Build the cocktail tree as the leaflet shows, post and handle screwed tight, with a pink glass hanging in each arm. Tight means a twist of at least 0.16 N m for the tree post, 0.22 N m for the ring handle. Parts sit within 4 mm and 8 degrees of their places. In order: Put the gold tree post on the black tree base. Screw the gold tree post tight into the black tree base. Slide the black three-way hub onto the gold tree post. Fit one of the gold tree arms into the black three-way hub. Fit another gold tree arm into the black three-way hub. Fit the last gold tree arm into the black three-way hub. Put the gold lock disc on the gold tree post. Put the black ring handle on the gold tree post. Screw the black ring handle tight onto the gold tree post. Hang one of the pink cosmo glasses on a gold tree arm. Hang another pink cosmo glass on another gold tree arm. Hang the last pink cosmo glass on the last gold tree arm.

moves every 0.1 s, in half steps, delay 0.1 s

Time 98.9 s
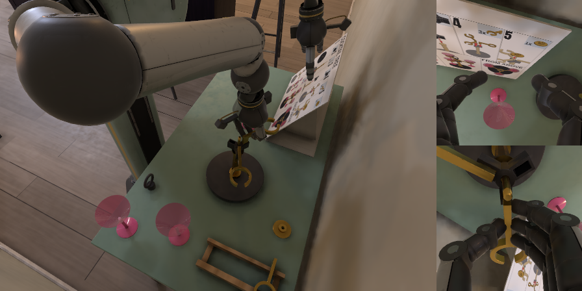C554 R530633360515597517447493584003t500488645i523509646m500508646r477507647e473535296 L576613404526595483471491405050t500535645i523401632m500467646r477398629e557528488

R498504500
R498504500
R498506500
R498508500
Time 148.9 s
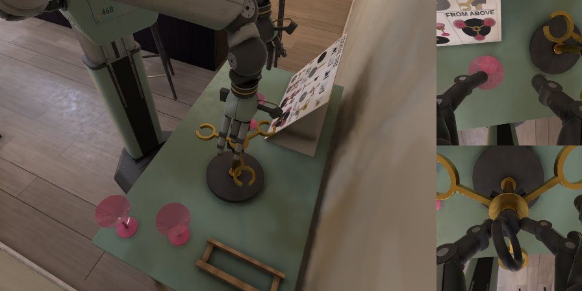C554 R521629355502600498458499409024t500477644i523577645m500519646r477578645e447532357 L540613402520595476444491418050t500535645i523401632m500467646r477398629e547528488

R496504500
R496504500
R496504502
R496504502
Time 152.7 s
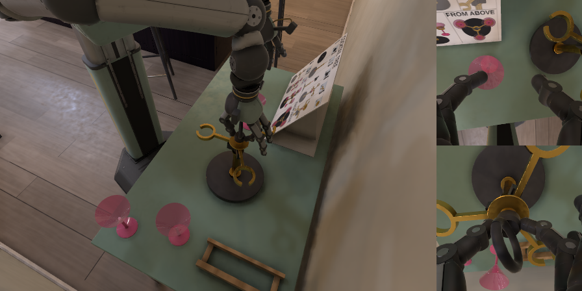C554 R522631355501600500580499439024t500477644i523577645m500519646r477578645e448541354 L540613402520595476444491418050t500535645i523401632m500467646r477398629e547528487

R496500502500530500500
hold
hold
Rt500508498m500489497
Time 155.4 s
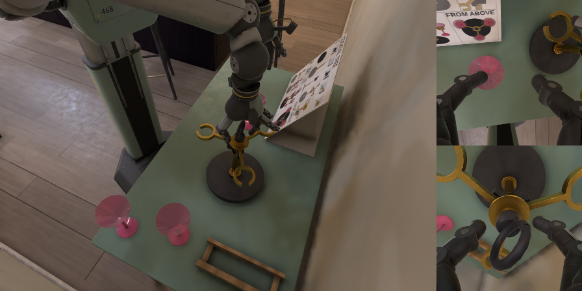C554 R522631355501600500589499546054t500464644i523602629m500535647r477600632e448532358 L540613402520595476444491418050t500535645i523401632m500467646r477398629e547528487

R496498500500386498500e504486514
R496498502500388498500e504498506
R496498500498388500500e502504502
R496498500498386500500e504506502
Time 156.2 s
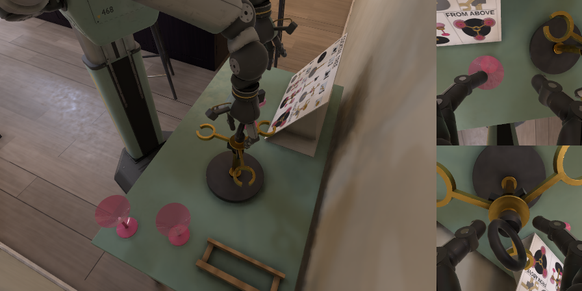C554 R521630355501600500432501574053t500463645i523602629m500535647r477600632e448528361 L540613402520595476444491418050t500535645i523401632m500467646r477398629e547528487

R496498500500386500500m500495500e504504502
R498498500500388500500t500505500m500494500e504504502
R496498500500392500500t500501500m500498500r500503497e504504502
R496498500500414500500t500505499i500499501m500493498r500502498e504510498
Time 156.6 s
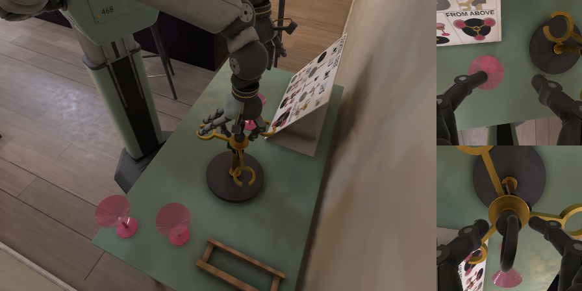C554 R521630355501600500400501498044t500468645i523602629m500529647r477600632e448528361 L540613402520595476444491418050t500535645i523401632m500467646r477398629e547528487

R496498500500444500500t500502500i500501500m500499500r500503497e504514496
R496500500500472500500t500502499m500497499
Rt500506499i500497503m500492499r500502498
Rt500501500i500499500m500501500r500504496
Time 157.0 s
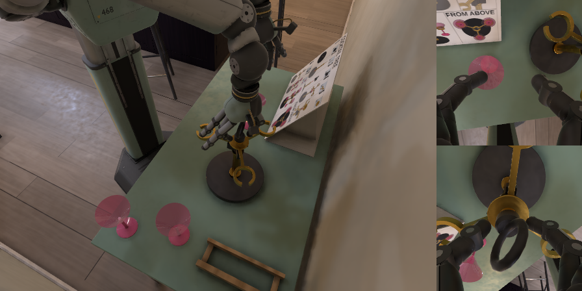C554 R521631355501600500404501471037t500470645i523603629m500525646r477599633e448529360 L540613402520595476444491418050t500535645i523401632m500467646r477398629e547528488

Rr500504496
Rt500500501i500502498m500501501
R498498502t500504500m500496500
Rm500496500e504512496
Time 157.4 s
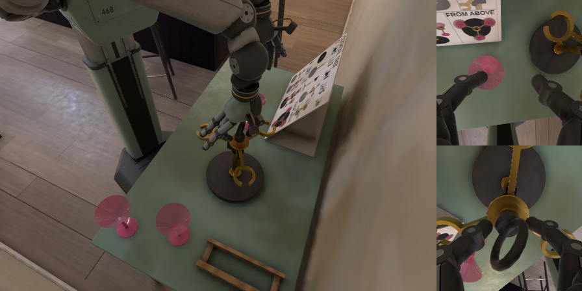C554 R521630355501600500404501472035t500472645i523603629m500524646r477598633e448529360 L540613402520595476444491418050t500535645i523401632m500467646r477398629e547528488

Rt500505500m500495500
Rt500505500
Rt500501500i500499501r500504496
Rt500506498i500497503m500491497r500503498
Rt500511496i500494505m500483493r500499500
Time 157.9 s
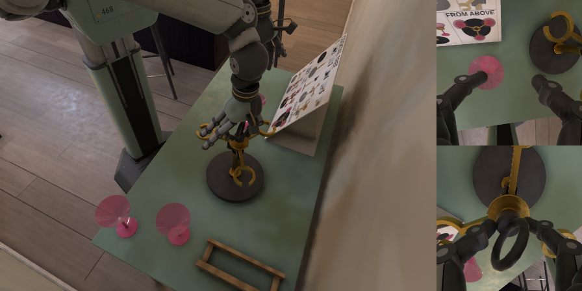C554 R521631355501600500404501472027t500476645i523603629m500521647r477598633e448530360 L540613402520595476444491418050t500535645i523401632m500467646r477398629e547528487

Rt500514495i500494505m500478491r500496503
Ri500494505m500480492r500494505
Rt500514495i500494505m500479492r500494505e502510498
Ri500493505r500493505
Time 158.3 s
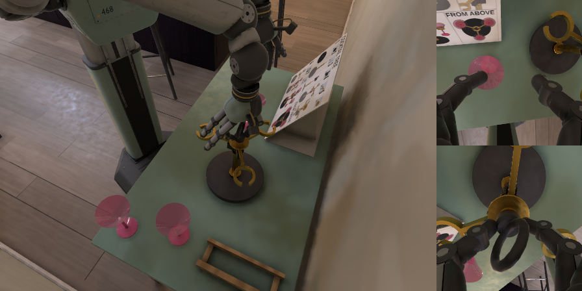C554 R521631355501600500404501472024t500478644i523596634m500519646r477595635e448531359 L540613402520595476444491418050t500535645i523401632m500467646r477398629e547528487

R496496500500504500500i500493505
R496496500498524500500i500493504
R496496502498550500500i500493504r500496502
R496496502500580500500i500494504r500496502
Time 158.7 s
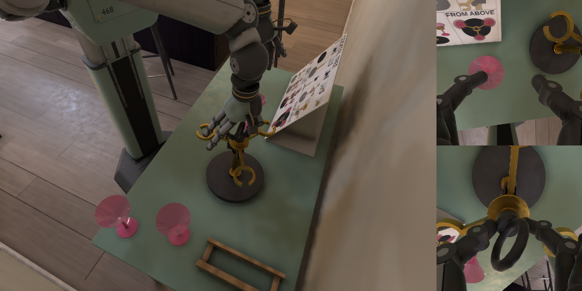C554 R521631355500600499401500484023t500478644i523588640m500519646r477589640e448532358 L540613402520595476444491418050t500535645i523401632m500467646r477398629e547528488

R498496500500600500500i500494503r500495503
R498496500500608498500r500495503
R496496502500612498500i500498501e504522492
R496496502500610500500i500497501r500498501
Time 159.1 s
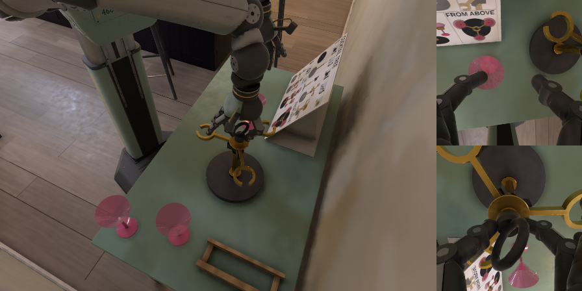C554 R521631355501600500417501556024t500478644i523581644m500519646r477583643e448538355 L540613402520595476444491418050t500535645i523401632m500467646r477398629e547528488

R496498502500610500500e506512502
R496496502500612498500e506502504
R496496500498612498500e506502504
R496496500500610500500i500499500r500499500e506504506
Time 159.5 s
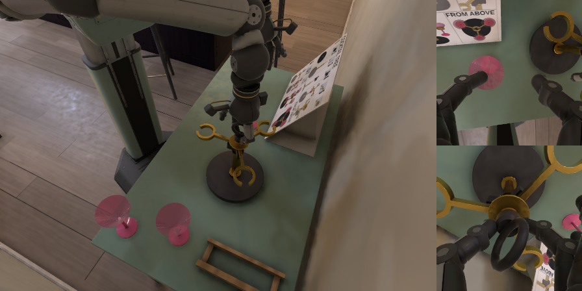C554 R522631355501600500486500599023t500478644i523578645m500519646r477582644e448539355 L540613402520595476444491418050t500535645i523401632m500467646r477398629e547528488

R496496500500610500500e506500508
R496496502500612500500
R496496502500610498500r500497501e506506502
R496498500500610498500e504500504
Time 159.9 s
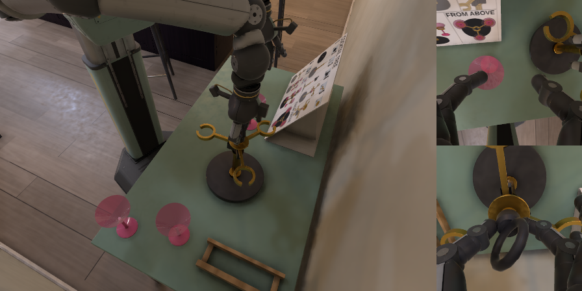C554 R522631355500600500564500577023t500478644i523577645m500519646r477581644e448539355 L540613402520595476444491418050t500535645i523401632m500467646r477398629e547528488

R496496502498610500500e506500508
R496496502500610500500e508506506
R496498500500610498500e504504502
R496496500500610498500e506502504
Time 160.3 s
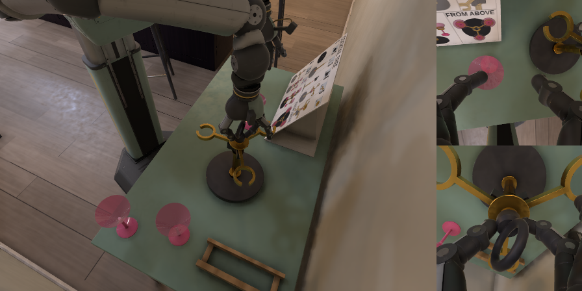C554 R522631355500600500600500505023t500478644i523578645m500519646r477578645e449539355 L540613402520595476444491418050t500535645i523401632m500467646r477398629e547528488

R496496500500606500500e506508504
R496498502500586500500
R496498502500558500500t500510497m500485495
R498496502500530500500t500503499m500495498
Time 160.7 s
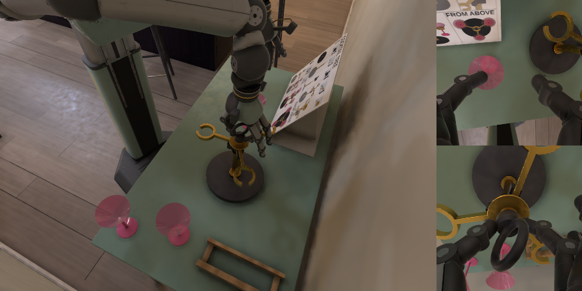C554 R522631355500600500579500439023t500478644i523578645m500519646r477578645e449541355 L540613402520595476444491418050t500535645i523401632m500467646r477398629e547528488

Rt500499500m500501500
R496498502
Rt500499500
Rm500500499
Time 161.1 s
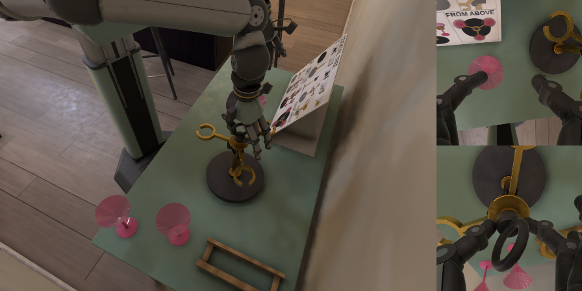C554 R522631355500600499574500433028t500476645i523578645m500521646r477578645e449542355 L540613403520595476444491418050t500535645i523401632m500467646r477398629e547528488

Rt500497500i500502499m500503500r500502499
Rt500492500i500509495m500508500r500509495
R496498500t500489500i500514493m500512500r500514492
Rt500489500i500518490m500512500r500514492
Rt500493500m500508500r500512492
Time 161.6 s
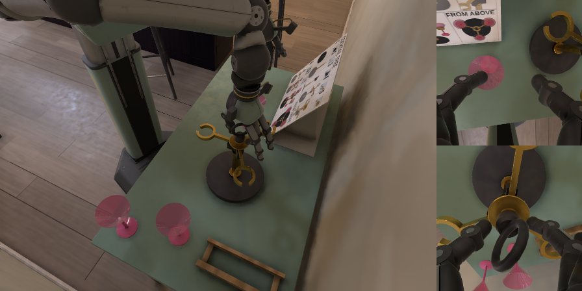C554 R522631355500600500574500433047t500467645i523591638m500531646r477590638e449542355 L540613402520595476444491418050t500535645i523401632m500467646r477398629e547528488

Ri500510492r500510493
Ri500506495r500508494
Rr500506495
R496498500500496498500r500504497
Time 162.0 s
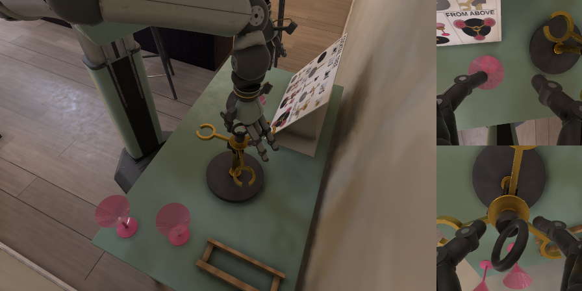C554 R522631355500600499574500433054t500464645i523600632m500535646r477600631e449542355 L540613402520595476444491418050t500535645i523401632m500467646r477398629e547528487

R496498500500476498500i500503497
R496498500500450500500e506486512
R496498502500418502500
R498498502500394500500i500503497
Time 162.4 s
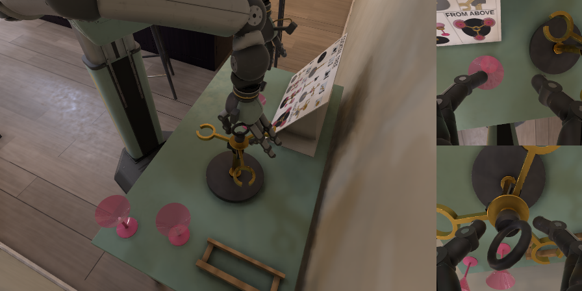C554 R522631355500600499593500464054t500464645i523600632m500535646r477603629e449539356 L540613402520595476444491418050t500535645i523401632m500467646r477398629e547528487

R498498502500384500500e502474518
R496498500500384500500
R494496500500384500500
R496498500500384500500e504472522
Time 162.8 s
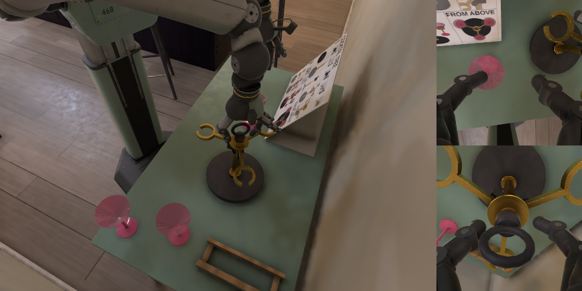C554 R522631355501600499587500549054t500463645i523600631m500535646r477603629e448532359 L540613403520595476444491418050t500535645i523401632m500467646r477398629e547528488

R496498500500384500500
R496498502500382502500
R496498502500384502500e506490516
R496498500500388500500e502500504
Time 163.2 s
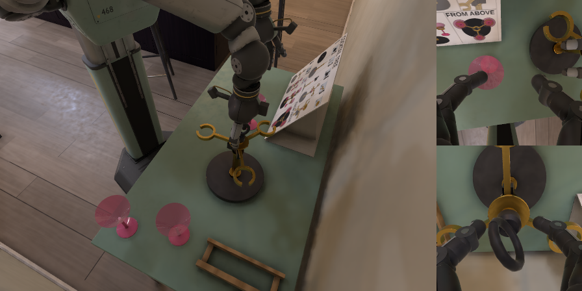C554 R522631355500600499519501598054t500463645i523600631m500535646r477603629e449527364 L540613403520595476444491418050t500535645i523401632m500467646r477398629e547528487

R494498500500388500500e500504498
R494498500500390500500e502506498
R496498500500388500500e504504502
R498500500500390500500e506504504
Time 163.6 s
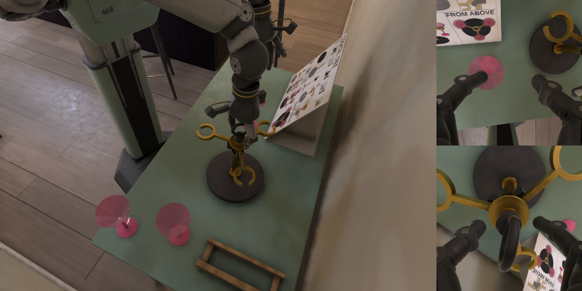C554 R521631355501600500439501580054t500463645i523600631m500535646r477603629e448527363 L540613402520595476444491418050t500535645i523401632m500467646r477398629e547528487

R498498500500388500500e506506502
R496498500500390500500e504506500
R496498500500388500500e504502504
R496498500500386500500e504504502
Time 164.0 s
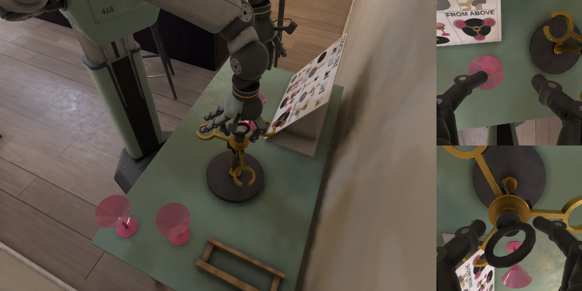C554 R521631355501600500400501507054t500463645i523600631m500535646r477603629e448526363 L540613402520595476444491418050t500535645i523401632m500467646r477398629e547528487

R496498500500388500500e506506502
R496498500500390500500e506504504
R496498500500390500500t500503500i500502498m500497500e506506502
R496498500500388500500t500505500m500495500e506508500
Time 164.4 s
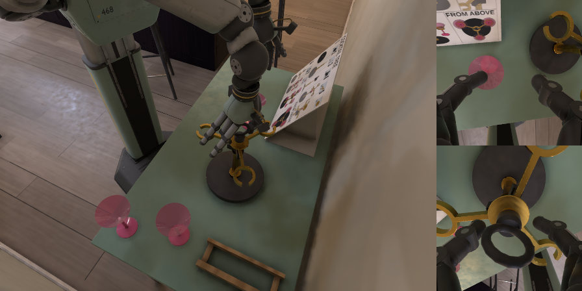C554 R521631355500600500428500430053t500464645i523600631m500535646r477603629e448526363 L540613402520595476444491418050t500535645i523401632m500467646r477398629e547528487

R498498500500388500500e506508500
R498498500500390500500t500505500m500496500e506502508
R498498500500396500500t500501500m500499500
R496498500498420500500t500505499i500502498m500492499r500499501e506500508
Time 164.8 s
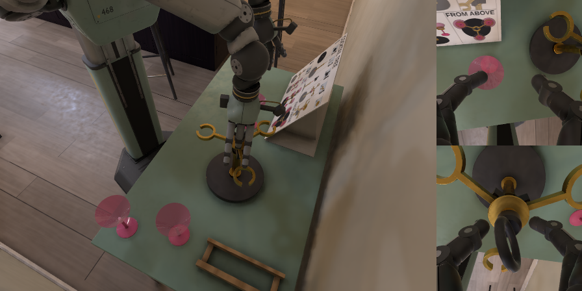C554 R522631355500600500503500400044t500468645i523599632m500530646r477603629e449525365 L540613402520595476444491418050t500535645i523401632m500467646r477398629e547528488

R496498502500450500500t500502500i500503497m500499500r500500499
R496498500500476500500t500503500m500497500
Rt500508499i500501499m500489498r500498501
R496498500500500500500t500500501i500504496m500501500r500504496
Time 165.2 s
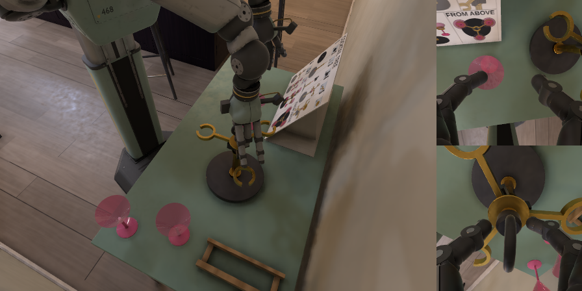C554 R522630355500600499526499403036t500472645i523599633m500525646r477599633e449525365 L540613402520595476444491418050t500535645i523401632m500467646r477398629e547528487

Ri500504496m500502501r500504496
Rt500500501m500501501
R496500500t500505500m500497501
hold
Rt500506500m500495500
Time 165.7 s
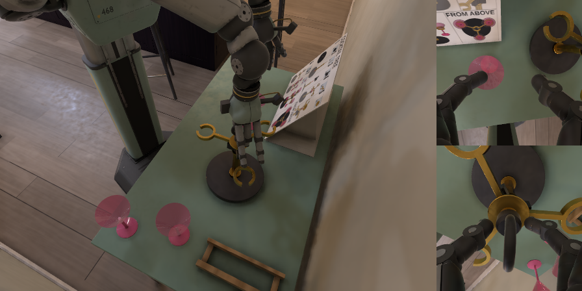C554 R522631355500600499526499403032t500474645i523598633m500523647r477599633e449525365 L540613402520595476444491418050t500535645i523401632m500467646r477398629e547528487

Rt500504499i500504497m500495499r500504497
Rt500508497i500502499m500488496r500501499
Rt500513495i500498501m500481492r500498502
Rt500514495i500493505m500480492r500494505
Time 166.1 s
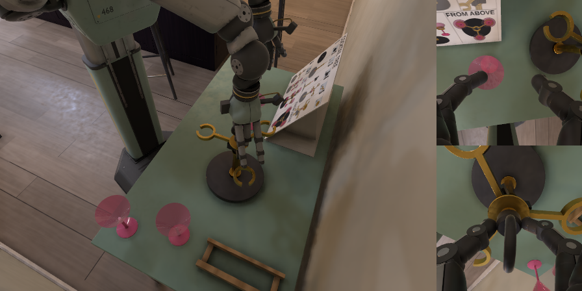C554 R522631355500600499526499403025t500477645i523600631m500520646r477600632e449525365 L540613402520595476444491418050t500535645i523401632m500467646r477398629e547528487

Rt500515495i500493506m500479492r500494505
Ri500496503r500494505
Ri500498501r500494504
Ri500498501r500495503
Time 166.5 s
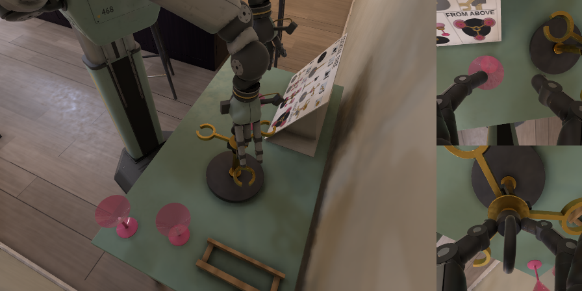C554 R522631355500600499526499403024t500478645i523591639m500519646r477594636e449525365 L540613402520595476444491418050t500535645i523401632m500467646r477398629e547528487

R496496500500508500500i500497502r500496502
R496496500502530500500t500514495i500495503r500495503
R496498500502556498500m500480492r500494504e500526478
R496498500500586498500i500498501r500493504
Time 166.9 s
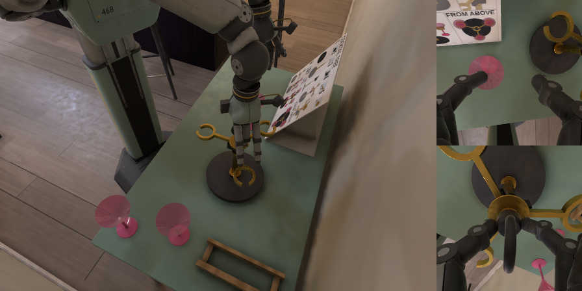C554 R522631355500600500511500401024t500478645i523587641m500519646r477587641e448527363 L540613403520595476444491418050t500535645i523401632m500467646r477398629e547528487

R496498500500606500500i500498501m500481493r500496502e502540474
R496498500500614500500
R496498500500614500500i500498501r500499500
R496498502500614500500i500498501r500498501
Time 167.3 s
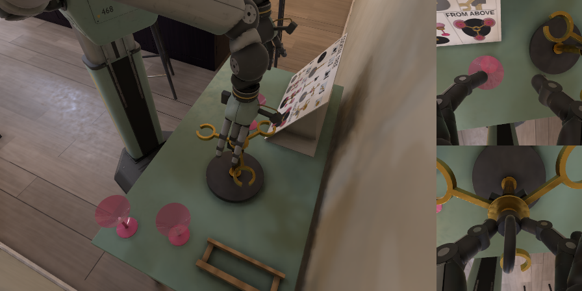C554 R521631355501600500437500422024t500478645i523584642m500519646r477582644e448534357 L540613402520595476444491418050t500535645i523401632m500467646r477398629e547528487

R494498502500616500500
R494498502500614500500t500513496i500498501r500497501e504524494
R496498502500614500500
R496498502500616500500e504518498
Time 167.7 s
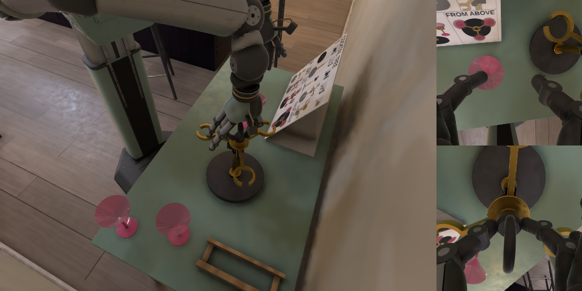C554 R521631355500600500400500497024t500478645i523583643m500519646r477579645e448540355 L540613402520595476444491418050t500535645i523401632m500467646r477398629e547528487

R496498502500618498500i500498501m500482493r500499500e504508500
R496498502500614500500t500512496e504502504
R496498502500614500500m500483494e506502506
R496498502500616500500e504502504
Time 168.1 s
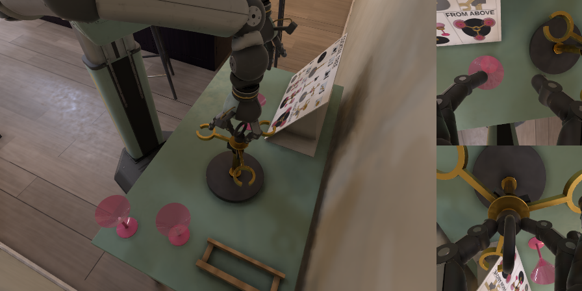C554 R521631355500600500434500575024t500478645i523581644m500519646r477577645e448540354 L540613402520595476444491418050t500535645i523401632m500467646r477398629e547528487

R496498502500614500500i500499500m500484494e504504504
R496498500500616500500e504504504
R496498500500618500500e504504504
R498498500500614500500i500498501e502502504
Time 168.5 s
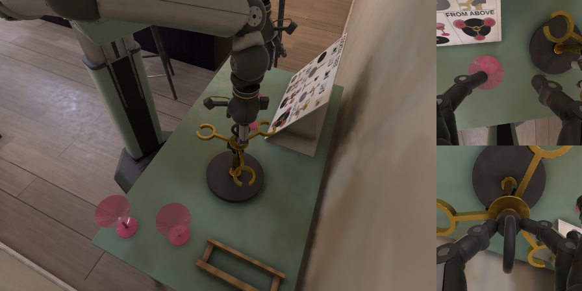C554 R521631355500600500515500599024t500478645i523580644m500519646r477577645e448540355 L540613402520595476444491418050t500535645i523401632m500467646r477398629e547528487

R498498500500618500500e504506504
R496498500500616500500e504504504
R496498500500616500500e504502504
R496498500500614500500e504506502
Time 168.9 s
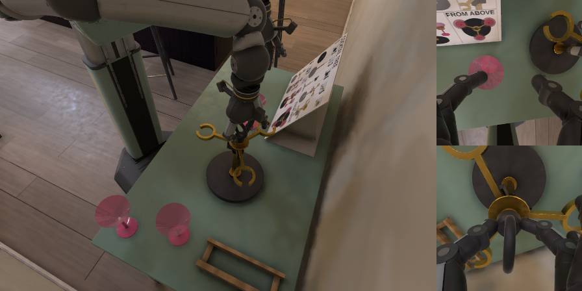C554 R522631355500600500585500552024t500478645i523578645m500519646r477577645e449540355 L540613402520595476444491418050t500535645i523401632m500467646r477398629e547528488

R496498500500614500500e504506502
R496498500500616500500e504502504
R496498500498608500500e504502504
R496498500498582500500e502500504
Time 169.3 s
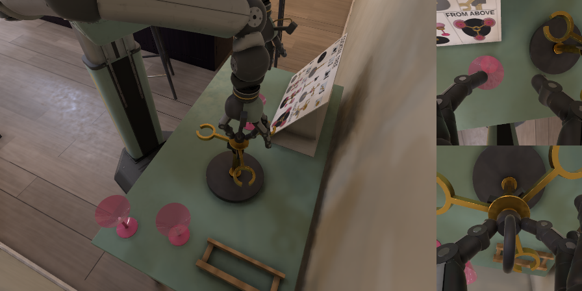C554 R522631355500600500595500469024t500478645i523578645m500519646r477577645e449540355 L540613402520595476444491418050t500535645i523401632m500467646r477398629e547528487

R496498500500552500500t500508498m500489497
R496498500500524500500t500502499m500497499
Rt500499500m500501500
hold
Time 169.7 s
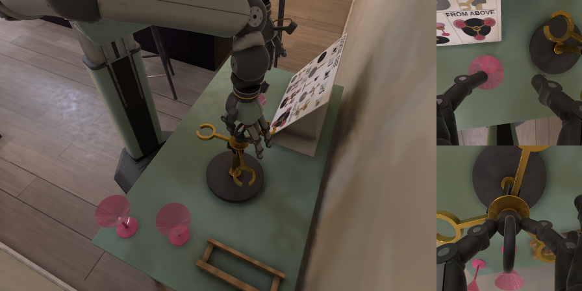C554 R522631355500600500580500440025t500477645i523578645m500520646r477577645e449541355 L540613402520595476444491418050t500535645i523401632m500467646r477398629e547528487

Rt500499500m500501500
Rt500499500
Rt500496500i500502499m500503500r500502499
Rt500492500i500511494m500508500r500511494
Rt500489500i500514492m500511500r500514492
Rt500490500i500514492m500511500r500518490
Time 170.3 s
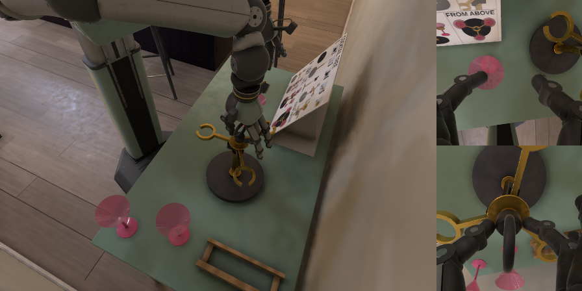C554 R522631355500600500580500440033t500473645i523580644m500524646r477580644e449541355 L540613402520595476444491418050t500535645i523401632m500467646r477398629e547528487

Ri500513491r500514491
Ri500511491r500509493
Ri500509493r500505495
Rr500502498
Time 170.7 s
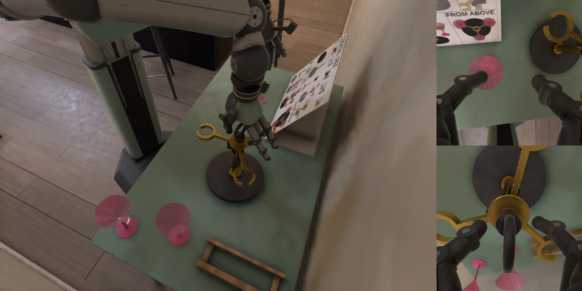C554 R522631355500600500580500440053t500464645i523598633m500535646r477597634e449541355 L540613402520595476444491418050t500535645i523401632m500467646r477398629e547528487

hold
hold
R496498500500494498500r500504497
R496498500500472500500
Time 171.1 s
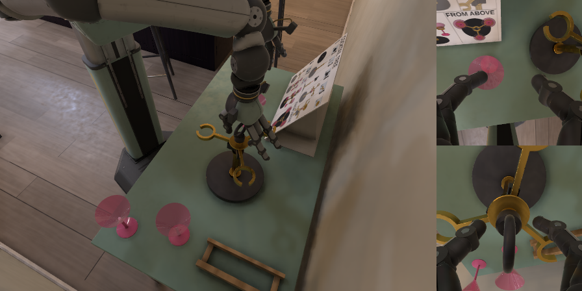C554 R522631355500600500580500440053t500464645i523603629m500535646r477595635e449541355 L540613402520595476444491418050t500535645i523401632m500467646r477398629e547528487

R496498500500444500500e506488512
R498498502500412500500r500504496
R496498502500392500500r500504496e504474518
R496498502500384500500
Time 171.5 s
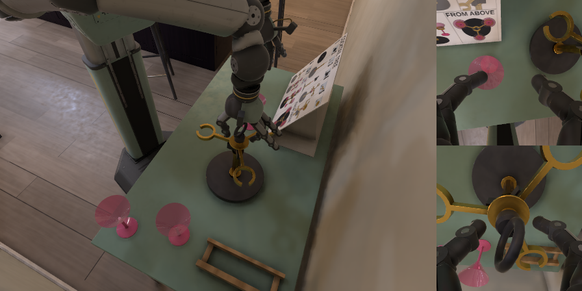C554 R522631355500600500599500487054t500464645i523602629m500535646r477599632e449538356 L540613402520595476444491418050t500535645i523401632m500467646r477398629e547528488

R496496500500382500500
R496498500502384500500e504474522
R496498500502382500500
R496498500500388500500
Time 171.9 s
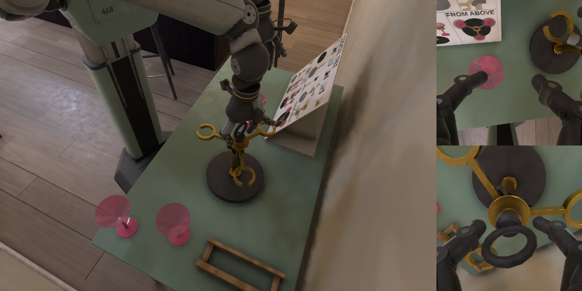C554 R522631355500600500564500576054t500464645i523602629m500535646r477599633e449529361 L540613402520595476444491418050t500535645i523401632m500467646r477398629e547528487

R496498502500390498500e504490512
R496498502500390498500e502498504
R496498500500388500500e502502502
R496498498500388500500e504504502
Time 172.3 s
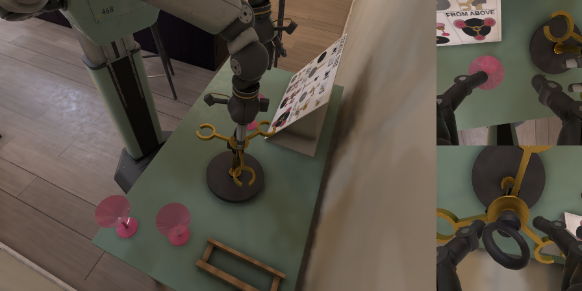C554 R521631355500600500486500599054t500464645i523602629m500535646r477599633e449527363 L540613402520595476444491418050t500535645i523401632m500467646r477398629e547528487

R496498500500390500500e504506500
R496498500500388500500e502506500
R496498500500388500500e502502504
R496498500500390500500e504500506
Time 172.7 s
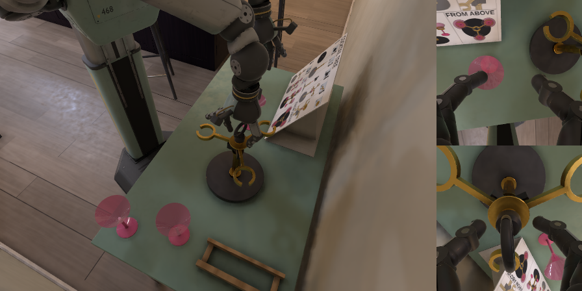C554 R521631355500600500418500557054t500464645i523602629m500535646r477599633e448527363 L540613402520595476444491418050t500535645i523401632m500467646r477398629e547528487

R496498500500386500500e504504502
R496498500500386498500e502504500
R496500500500388498500e502504500
R496498500500390500500e504504502
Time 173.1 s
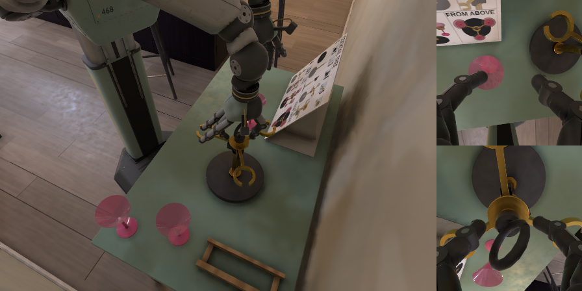C554 R521631355501600500403501476054t500464645i523602629m500535646r477599633e448526363 L540613402520595476444491418050t500535645i523401632m500467646r477398629e547528487

R498498500500388500500e506506502
R498498500500390500500t500504500m500497500e506506504
R498498500500388500500t500505500m500495500e504506502
R498498500500386500500t500505500e504506502
